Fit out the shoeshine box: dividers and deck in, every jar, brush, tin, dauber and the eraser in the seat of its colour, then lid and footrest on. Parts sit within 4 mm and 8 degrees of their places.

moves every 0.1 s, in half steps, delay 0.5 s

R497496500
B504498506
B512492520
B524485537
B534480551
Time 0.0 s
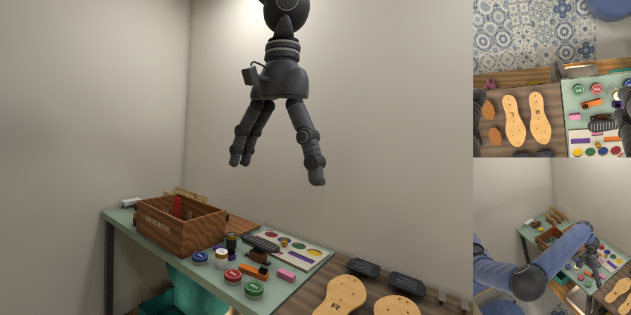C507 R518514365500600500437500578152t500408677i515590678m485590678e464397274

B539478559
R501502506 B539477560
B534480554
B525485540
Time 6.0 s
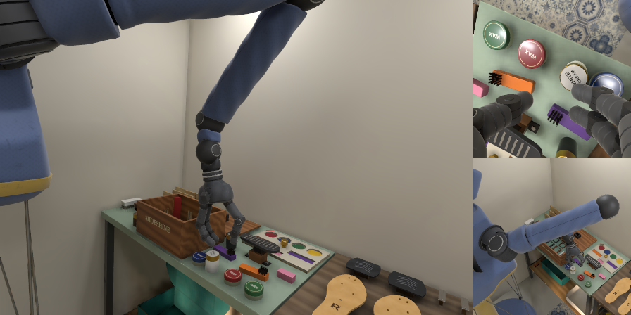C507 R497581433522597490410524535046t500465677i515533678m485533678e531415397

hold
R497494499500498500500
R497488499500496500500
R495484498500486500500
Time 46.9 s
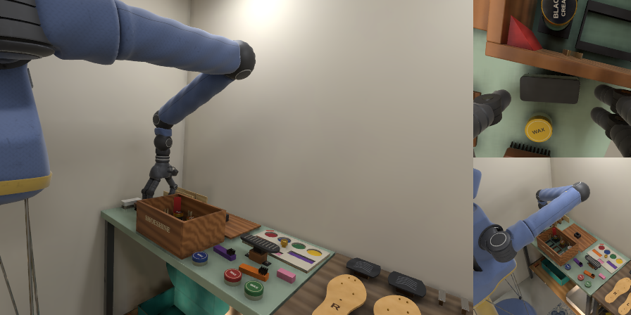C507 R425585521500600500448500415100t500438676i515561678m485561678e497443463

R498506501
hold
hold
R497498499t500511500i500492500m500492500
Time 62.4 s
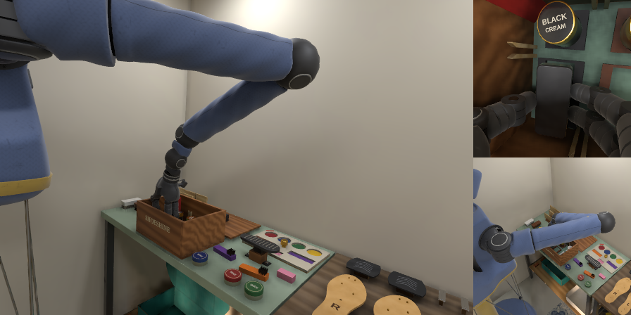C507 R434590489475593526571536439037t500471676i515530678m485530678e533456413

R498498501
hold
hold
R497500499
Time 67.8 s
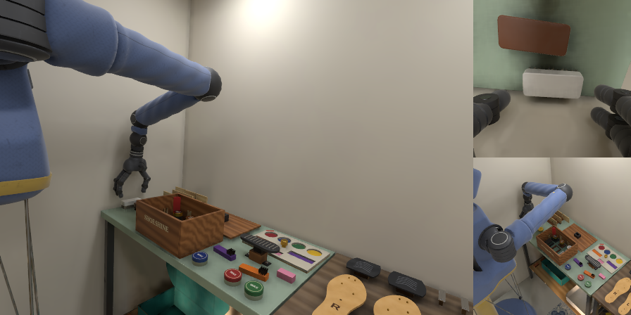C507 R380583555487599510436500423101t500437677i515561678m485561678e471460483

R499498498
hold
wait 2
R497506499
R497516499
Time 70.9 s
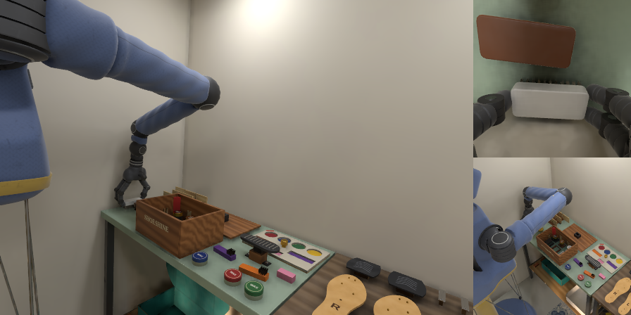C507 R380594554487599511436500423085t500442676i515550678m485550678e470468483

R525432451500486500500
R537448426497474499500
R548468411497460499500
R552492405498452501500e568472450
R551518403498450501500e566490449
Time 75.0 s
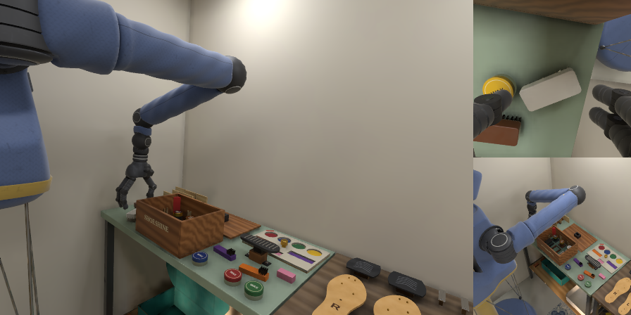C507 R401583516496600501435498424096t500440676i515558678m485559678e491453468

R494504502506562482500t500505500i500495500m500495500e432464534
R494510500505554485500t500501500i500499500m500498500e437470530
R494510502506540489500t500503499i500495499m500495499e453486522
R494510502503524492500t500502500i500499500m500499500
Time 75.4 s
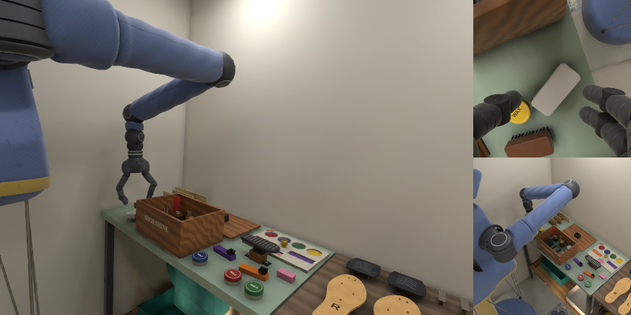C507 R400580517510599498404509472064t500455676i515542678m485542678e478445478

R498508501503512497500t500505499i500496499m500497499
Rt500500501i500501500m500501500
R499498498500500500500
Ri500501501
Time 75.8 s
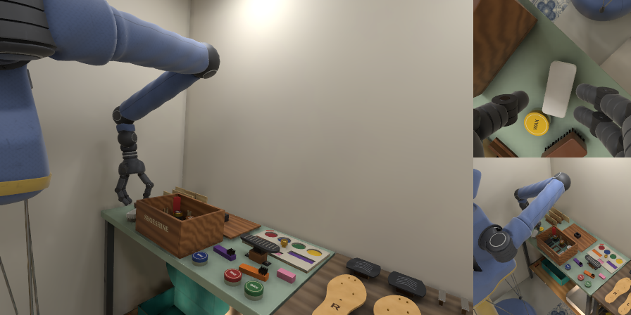C507 R400582517519598496402519509056t500460676i515538678m485538678e468440483

hold
R497502499
R497510499
R497522499
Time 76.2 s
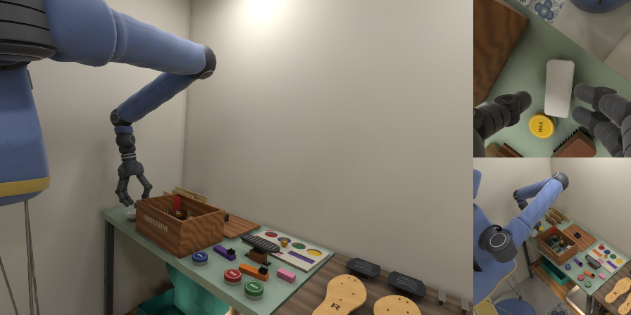C507 R400583517521598496404521517051t500463676i515536677m485536678e464440485

R497534499
R497538497
R497532497
R497522499
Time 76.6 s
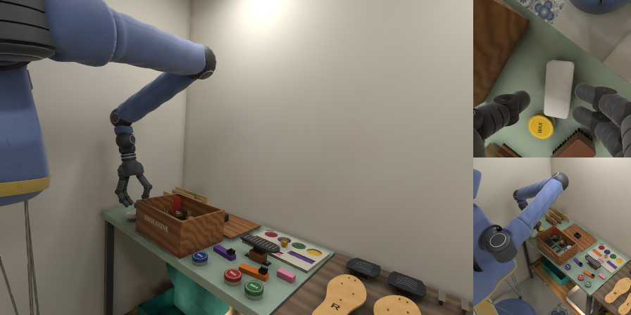C507 R400584517521598496404521517053t500462677i515537678m485537678e464441485

R497518499
R497510499
R499504498
hold
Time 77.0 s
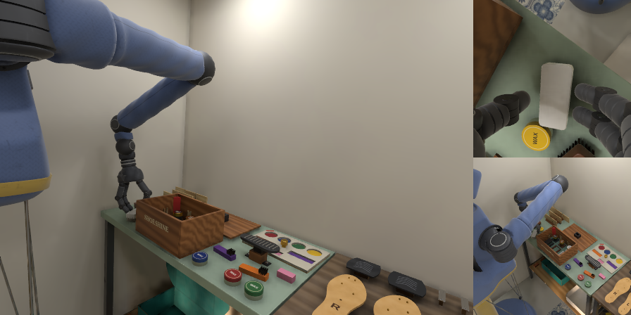C507 R400592517521598496404521517053t500462677i515537678m485537678e463447486

R497498499499502498500t500509500i500491500m500492501
Rt500513500i500487500m500489501
R497498499500500500500m500488500
Rt500502499i500498499m500499499
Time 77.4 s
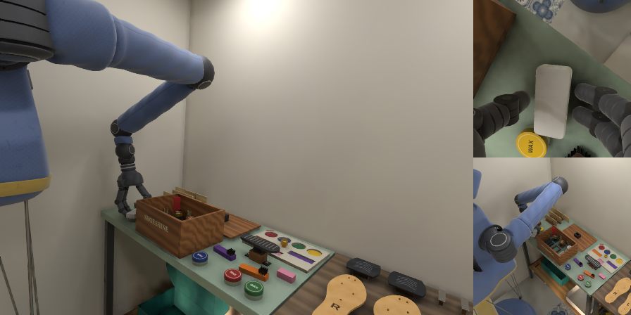C507 R400595517521598496404521517053t500462677i515537678m485537678e463449486

Rt500505497i500496498m500498498
Rt500509496i500494497m500495497
Ri500493498
Rt500509498i500491498m500493499
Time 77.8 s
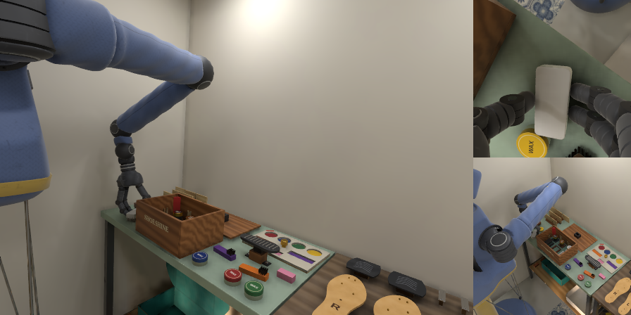C507 R400595517521598496404522517038t500469678i515529679m485530679e463450486

Rm500493499
hold
hold
R498484501
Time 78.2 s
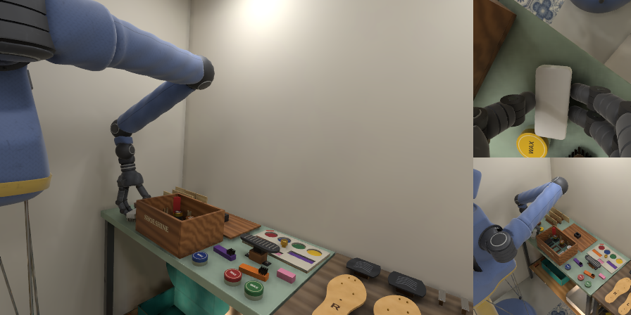C507 R400595517521598496404522517037t500470676i515530678m485530678e463450486

R498468501e499474498
R499442498499504498500
R502420495499506498500
R514398486499510498500
R530388473497512499500e538422465
R549396456497514497500
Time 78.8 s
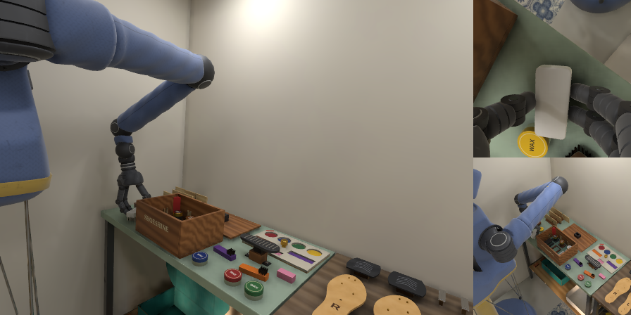C507 R400593517521598496404522517037t500470676i515529678m485530678e463449486

R567412442496516495500
R582434432494518496500
R588452425494520496500e576458437
R589470422496520495500e552432437
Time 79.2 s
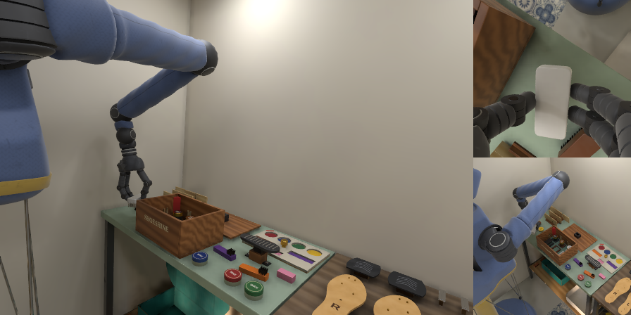C507 R403572514522597494405523523037t500470676i515529678m485530678e468433481

R589478422495518493500e544432439
R590486420495518493500e538434439
R592494419495520493500e549450435
R595504420495520493500e560482434
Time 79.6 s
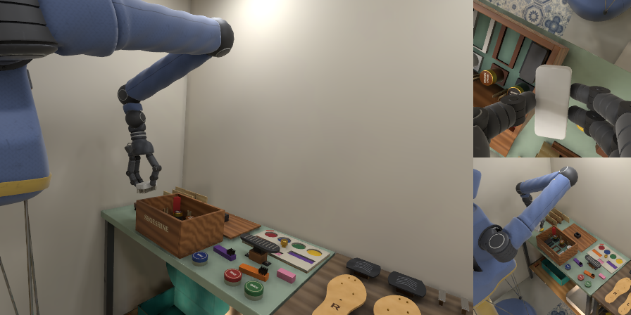C507 R420558500523597489409525534037t500470676i515529678m485530678e483421469

R595516420495520493500e568508435
R590532424495518493500e566526445
R580550431498516494500e559540454
R558576446498514494500e543560483
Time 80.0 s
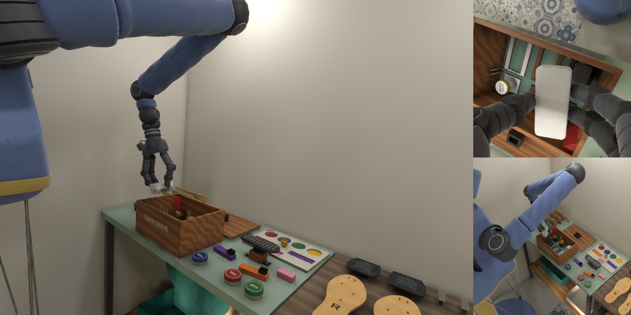C507 R437555486525596485415529544037t500470676i515529678m485530678e489409459

R538594465497512493500e524578512
R518598482498510494500e511586526
R505588491498508496500
R498564496e510574513
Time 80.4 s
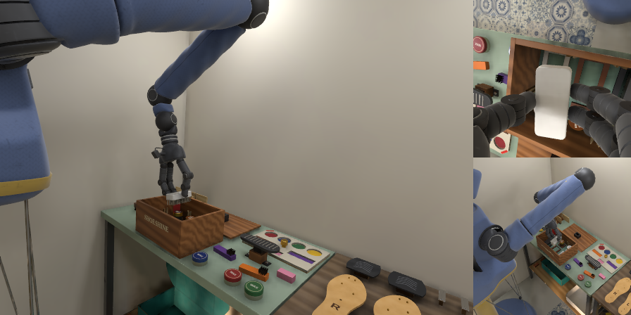C507 R459562467526594478424534556037t500470676i515529678m485530678e506411443

R497540499501502497500e512558504
R499518498
hold
hold
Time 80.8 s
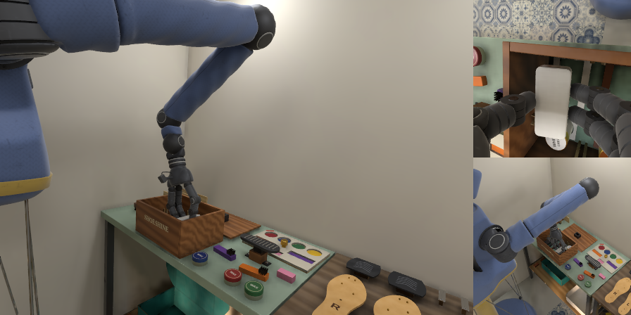C507 R465580462527593475429537560037t500470676i515529678m485530678e509423445

R498500496
R498504496503500503500
R497508497503502503500
R497498499500500500500
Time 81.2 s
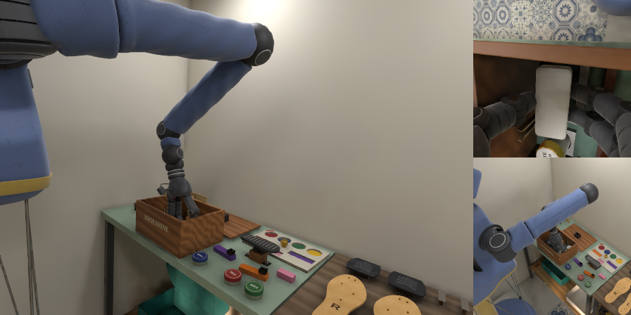C507 R465587462528592473431539561036t500471676i515530678m485530678e509434448

R499494498503500501500
R497492499
hold
hold
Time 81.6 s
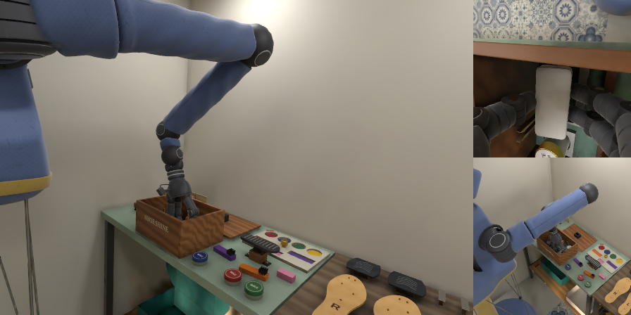C507 R464588462528592473431539562037t500471676i515530678m485530678e509435449

hold
R498494496503502503500
R498490496506502504500
hold
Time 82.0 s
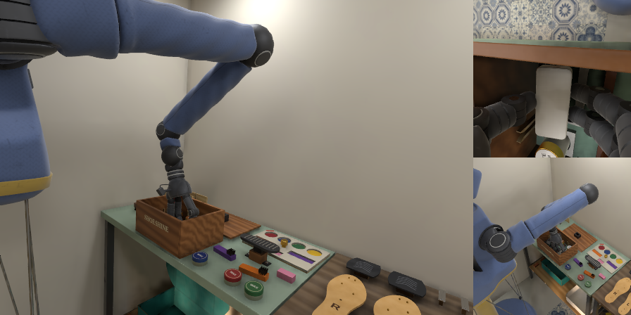C507 R464588462528592474431538562036t500471676i515530678m485530678e509435449

Ri500490497m500492498
hold
hold
R499498498
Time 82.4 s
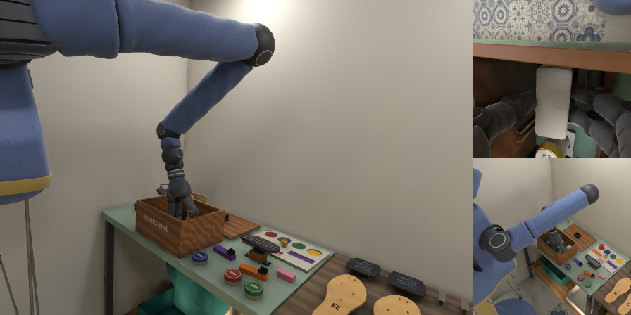C507 R464587462527593475431537563036t500471676i515530679m485530678e511434447

R499502498
R497498499500500500500
R499496498
hold
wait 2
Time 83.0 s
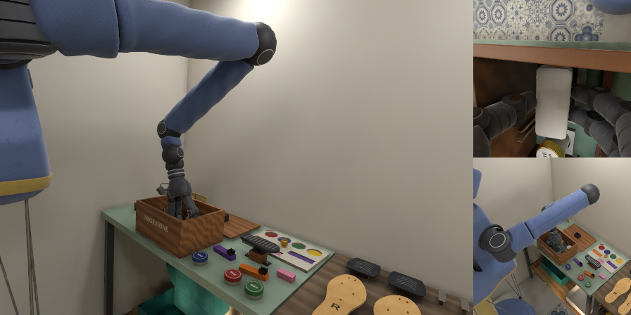C507 R464587462527593476431536563036t500471676i515530678m485530678e511435447

hold
R498492496
R498490496503498501500
hold
R499494498501500502500
hold
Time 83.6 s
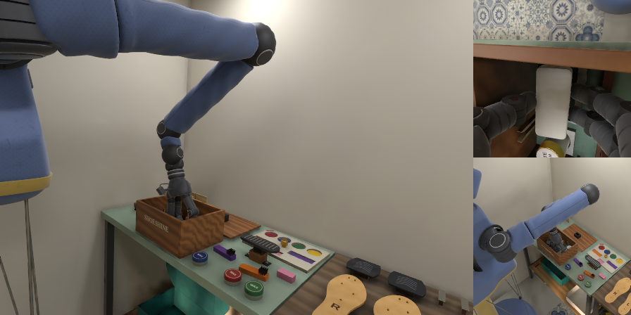C507 R464587462527593475432537563036t500471676i515530678m485530678e510435447

hold
hold
R499500498
R497506499
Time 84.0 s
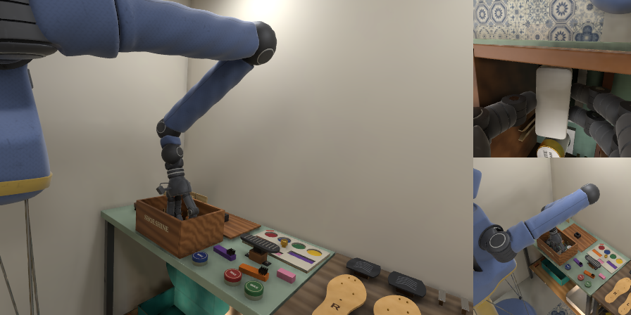C507 R464587462527593476431536563036t500471676i515530678m485530678e511434446

R497496499500500500500
hold
R499494498
hold
hold
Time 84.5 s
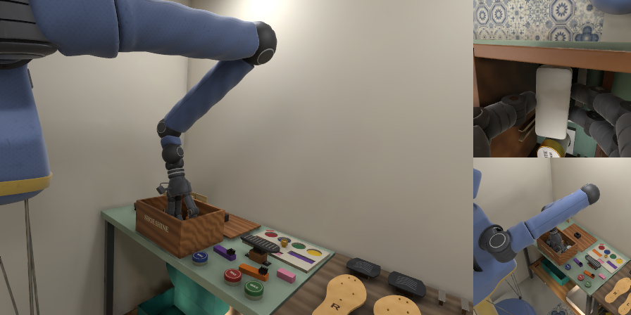C507 R464587462527593476431536563036t500471676i515530678m485530678e511434446

hold
R499494498503500503500
R499490498
hold
hold
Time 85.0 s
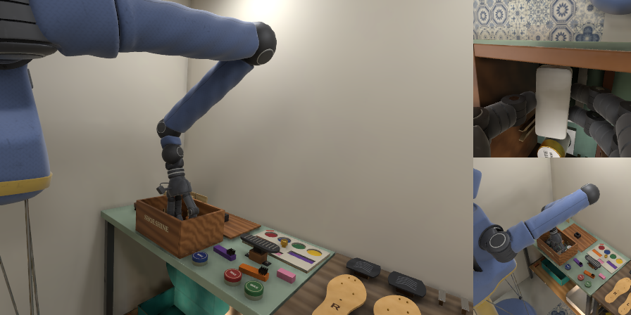C507 R464587462527593475431537563036t500471676i515530678m485530678e511434446

R497496499
hold
hold
R499500498
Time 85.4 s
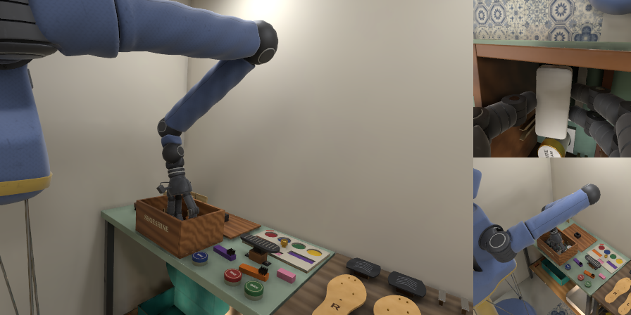C507 R464586462526594476431535563036t500472676i515530678m485530678e512434445

R499506498
R497498499500500500500
hold
hold
R497496499
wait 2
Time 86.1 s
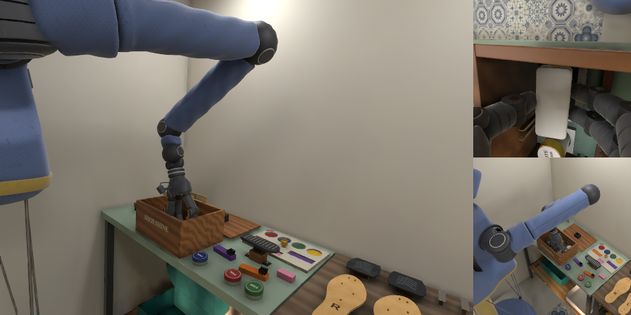C507 R464587462527593476431536563036t500471676i515530678m485530678e511434445

hold
R499500498503500501500
R499506498
R497498499500500500500
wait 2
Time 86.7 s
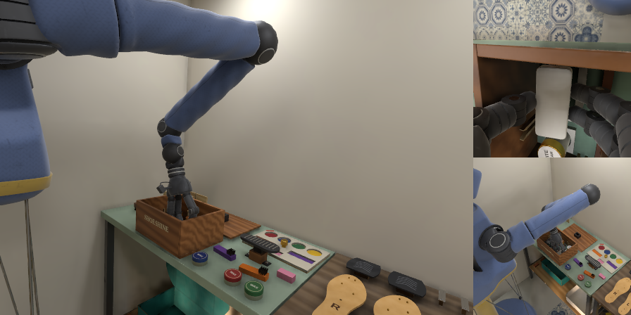C507 R464586462526593476431536563036t500471676i515530678m485530678e511434445

R497496499
hold
hold
R499494498503500501500
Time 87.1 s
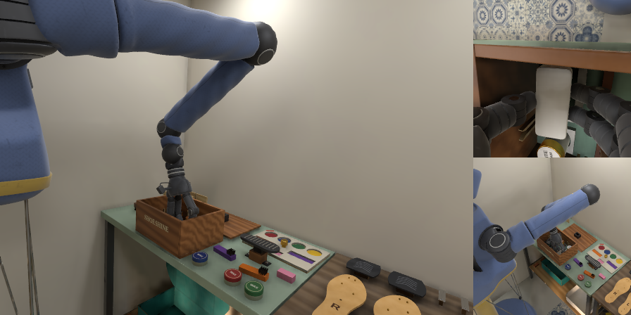C507 R464586462527593475431536563036t500471676i515530678m485530678e511434446

R499490498
hold
hold
hold
R497498499
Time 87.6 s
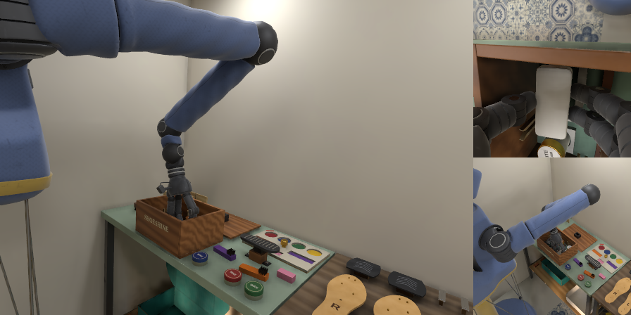C507 R464586462526593476431536563036t500471676i515530678m485530678e511434445

R497504499
R498508501
R497496499500500500500
hold
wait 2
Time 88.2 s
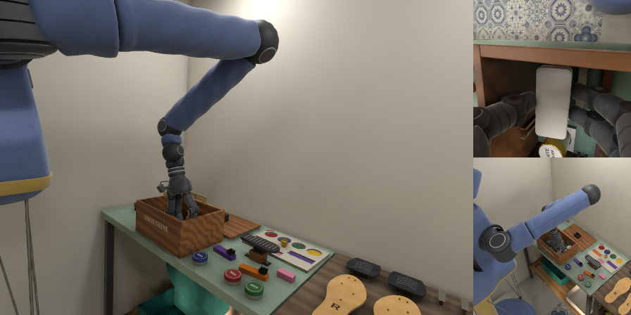C507 R464586462526594476431535563036t500471676i515530678m485530678e512434445

hold
hold
R500494500503500501500
R500490500
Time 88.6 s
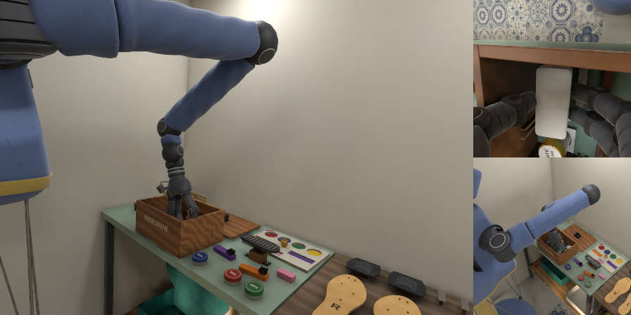C507 R464586462526593476431536563036t500471676i515530678m485530678e512434445

hold
R497494499
hold
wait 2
R497502499
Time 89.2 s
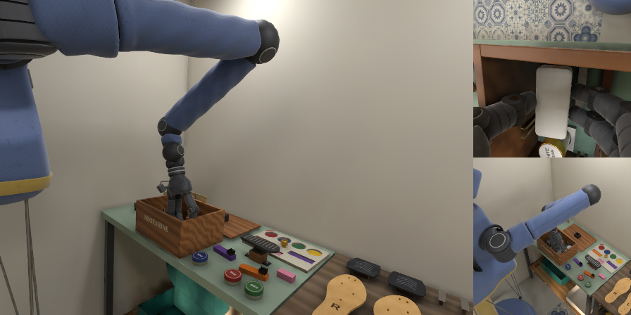C507 R464585462526594477431535563036t500471676i515530678m485530678e512433444

R497506499
R497510499
R497496499
hold
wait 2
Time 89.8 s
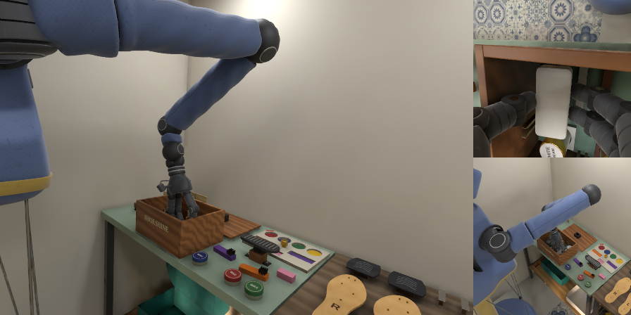C507 R464585462526594477431535563036t500471676i515530678m485530678e512434444

hold
hold
R500498500
R500502500
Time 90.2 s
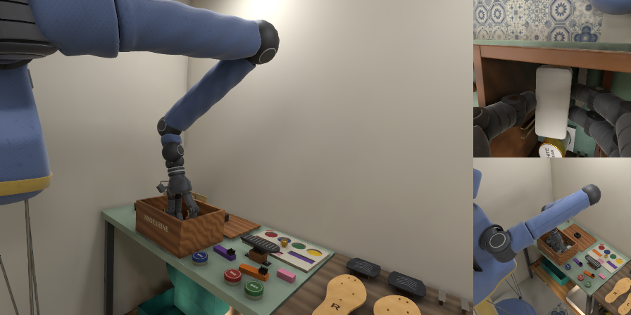C507 R464585462526594477431535563036t500471676i515530678m485530678e512434444

R497508499t500507499i500489497
R497512499
R499512498
R499510498
R499494498500500500500
hold
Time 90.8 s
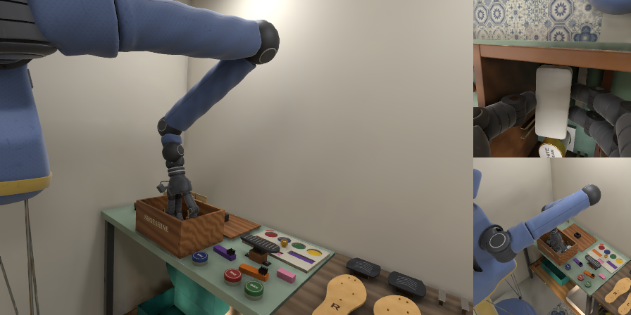C507 R464586462526594477431535563037t500471676i515530678m485530678e512434444

R497494497
hold
hold
hold
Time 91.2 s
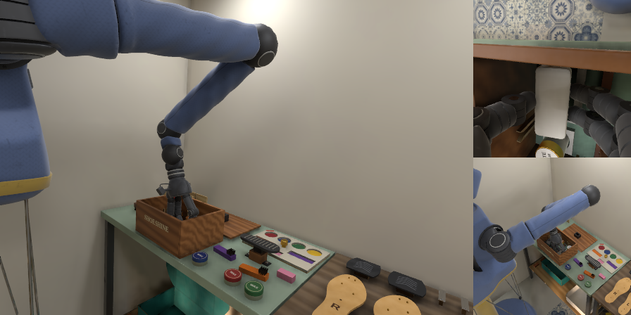C507 R464588462527593476431536563036t500470677i515529678m485530678e512436446

R496500500
R494500500
R493502503
R493502503
R494502502
hold
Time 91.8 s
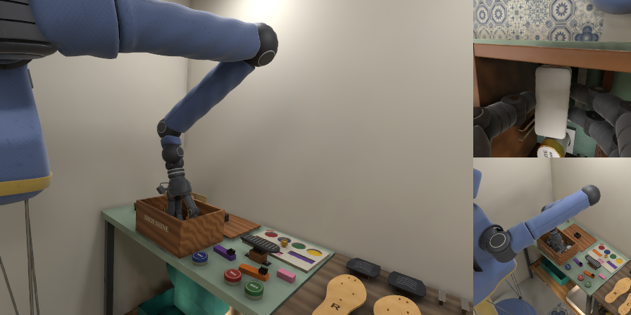C507 R464587462527593476431536563037t500470677i515529678m485530678e512435445

hold
hold
R497498499
R498504501
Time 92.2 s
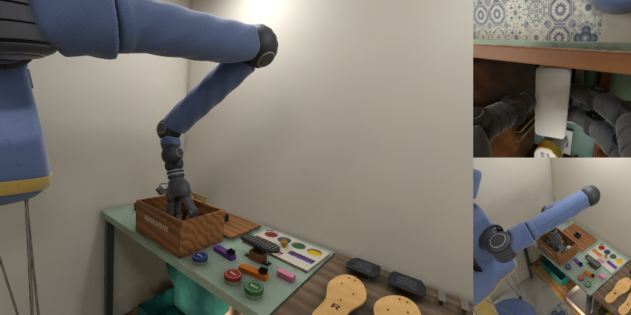C507 R463588463526593476431536563037t500470677i515529678m485530678e512436446

R498508501
R496508502
R496508502
R497508499
R497506499
R497502499
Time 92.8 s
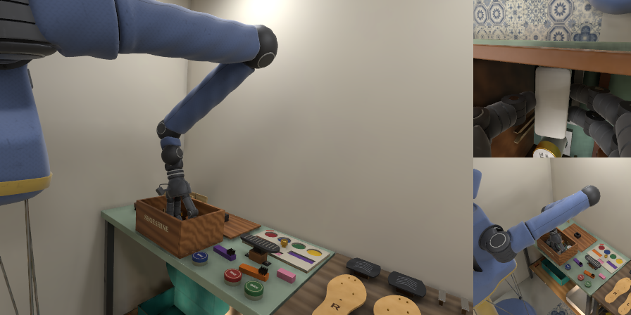C507 R463589463526594476431535563037t500470677i515529678m485530678e512437446

hold
Rt500509497i500491497m500494498
hold
Rt500504499i500495499m500497499
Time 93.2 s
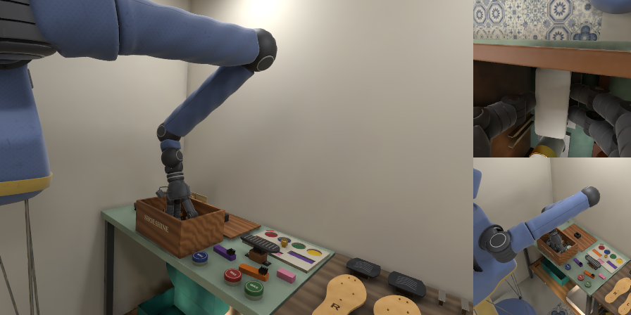C507 R463591463526593476431535563037t500470677i515529678m485530678e511439447

Rt500500501i500500501m500500501
Rt500498500i500501500m500501500
Rt500497500i500502500m500503500
Rt500496499i500504499m500504499
Rm500503500
Ri500501500m500501500
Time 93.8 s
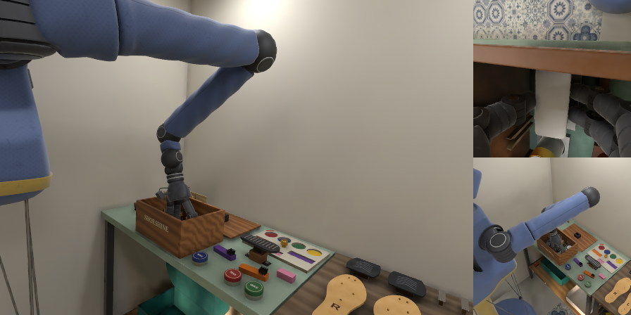C507 R463591463526593476431536563037t500470677i515529678m485530678e511439447

Rt500497500
R499490498500500500500t500492500i500503500m500502500
R498480501i500503500
R495458504t500492500
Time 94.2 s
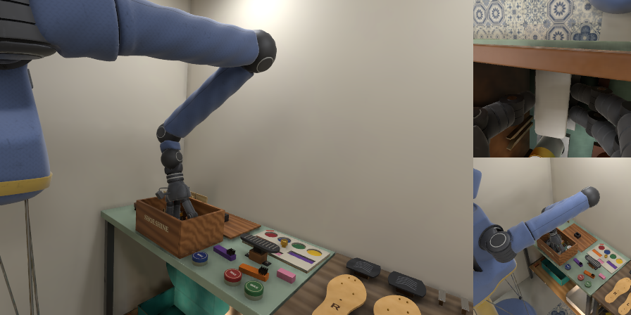C507 R463591463527593476431536563043t500468677i515532678m485533678e511439447

R490434508t500499500e502448484
R481414521503500503500t500502500e494432485
R467404540504500505500t500503500e490428487
R453408558505500507500e478442500
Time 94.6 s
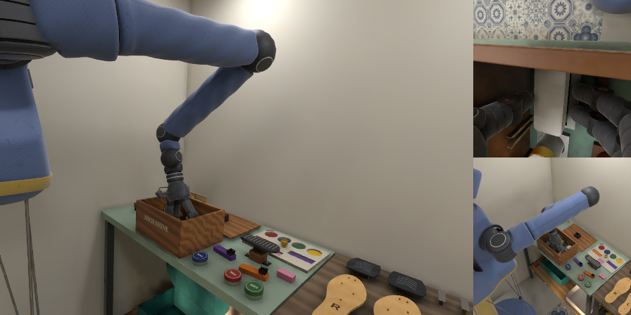C507 R463590463527593476431536563051t500461677i515535678m485535678e511438447

R441426576505500507500e472456516
R431448589508502508500e465474530
R427466595507502508500e462492539
R425482596508500510500e463506541
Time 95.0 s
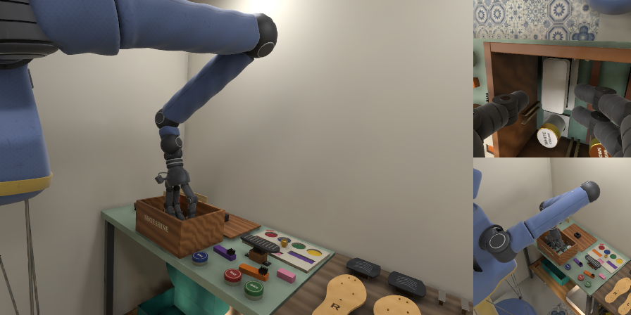C507 R461576466526594478431534564053t500460677i515536678m485536678e510429445

R423494597509500511500e462516544
R423504597511500511500e463524546
R425510596511502511500e463528546
R423520597511502511500
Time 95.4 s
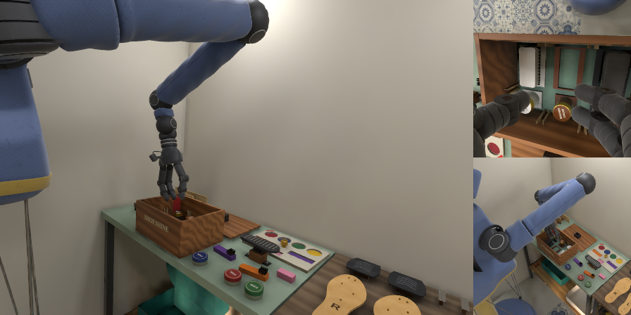C507 R448562483521596482430528565052t500462677i515536678m485536678e504418448

R425526596511500511500
R425530596511500511500
R428536592510500509500e454546547
R429542590510500509500e445550551
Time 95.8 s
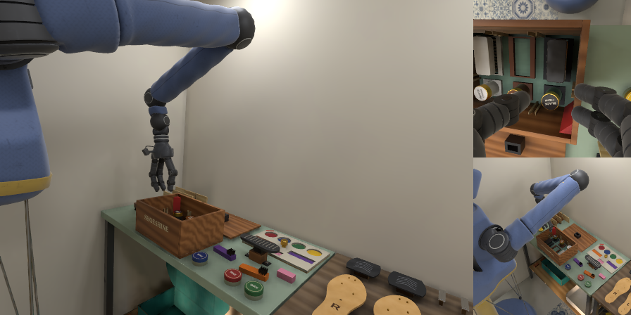C507 R432562504514598487428519567052t500462677i515536678m485536678e495420458

R427546591509500507500e446554548
R434548581509500507500e448558543
R444546569507500506500e452554537
R461540548506500504500e467542524
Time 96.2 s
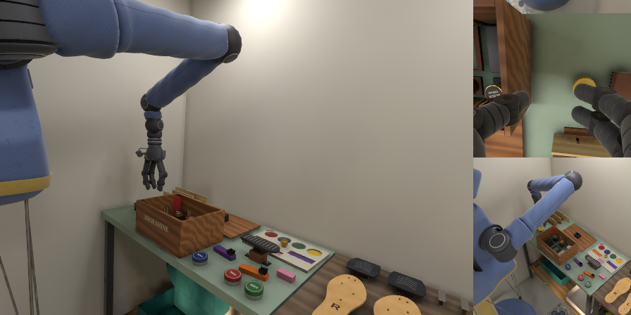C507 R416568525506600493428509568052t500462677i515536678m485536678e485428469

R475530530e480530515
R487520512
R494506502
R499502498
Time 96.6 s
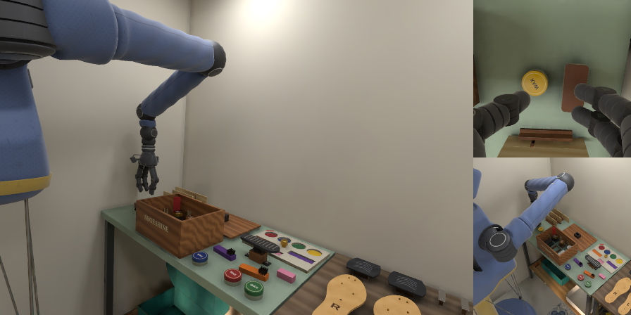C507 R402577543501600498427502569052t500462677i515536678m485536678e473438480

hold
hold
hold
R497506499
